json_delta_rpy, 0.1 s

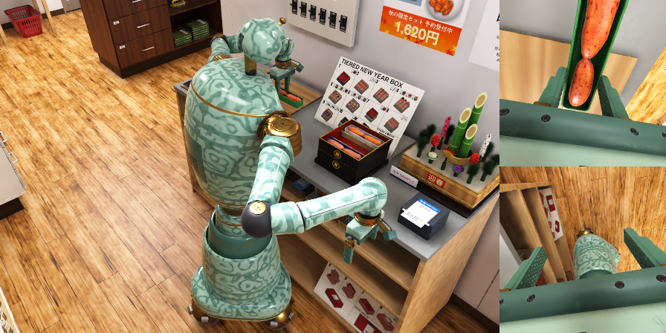R 165 -548 159, 1 0 -100, -94 -34 -1, 110. L 379 330 157, -1 0 -100, -96 -29 1, 45. Base. Camera -406 -1123 1112, 30 70 -65, 91 -42 -4

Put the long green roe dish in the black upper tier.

{"left": {"position": {"x": 5.4, "y": -23.1, "z": 4.7}, "rotation": {"roll": 0.3, "pitch": 0.0, "yaw": -0.5}, "grip": 0.34}}
